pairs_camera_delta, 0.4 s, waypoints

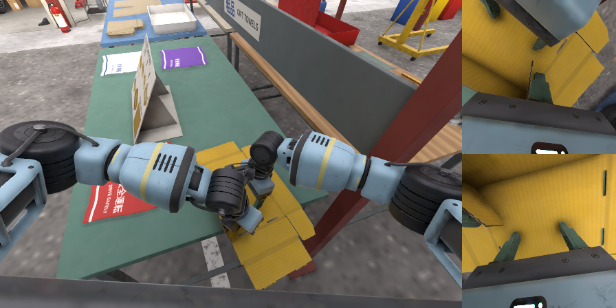R 53 135 656, -18 72 67, -44 -67 60, 80. L 41 187 567, 24 55 80, 75 41 -52, 0. Base. Camera 1395, 0 -67 -75

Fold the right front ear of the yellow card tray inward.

R: position x=-1 y=+9 z=+6 rotation rx=-0.2 ry=-0.4 rz=+0.0 grip=+1 | L: position x=-7 y=-5 z=+7 | base forward=+0 left=+0 turn_left=+0.0
